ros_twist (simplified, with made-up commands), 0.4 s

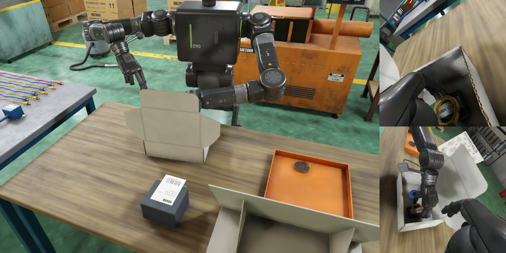R 361 -230 245, 0 0 -100, 62 78 0, 96, tips 15 -8 124, 24 102 125, 7 105 125, -10 40 66, -21 39 60. L 417 -87 33, -1 0 -100, -27 96 0, 48, tips 15 -15 124, 24 -77 125, 6 -78 125, -10 -43 56, -22 -42 51. Base. Camera 1300 259 778, -78 -23 -59, -25 97 -4

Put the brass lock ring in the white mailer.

right_twist: {linear: {x: 0.000, y: 0.000, z: 0.000}, angular: {x: 0.00, y: 0.00, z: 0.00}}
right_gripper: {position: 0.077}
right_thumb: {thumb_x: 0.001, thumb_y: 0.019, thumb_z: 0.001}
right_index: {index_x: 0.000, index_y: -0.016, index_z: 0.001}
right_middle: {middle_x: 0.000, middle_y: -0.019, middle_z: 0.001}
right_ring: {ring_x: 0.000, ring_y: 0.000, ring_z: 0.000}
right_little: {little_x: 0.000, little_y: 0.000, little_z: 0.000}
left_twist: {linear: {x: 0.000, y: 0.000, z: 0.000}, angular: {x: 0.00, y: 0.00, z: 0.00}}
left_gripper: {position: 0.053}
left_thumb: {thumb_x: 0.000, thumb_y: 0.032, thumb_z: 0.003}
left_index: {index_x: 0.002, index_y: -0.021, index_z: 0.002}
left_middle: {middle_x: 0.000, middle_y: -0.021, middle_z: 0.003}
left_ring: {ring_x: 0.000, ring_y: 0.000, ring_z: 0.000}
left_little: {little_x: 0.000, little_y: 0.000, little_z: 0.000}
cmd_vel: {linear: {x: 0.000, y: 0.000}, angular: {z: 0.000}}
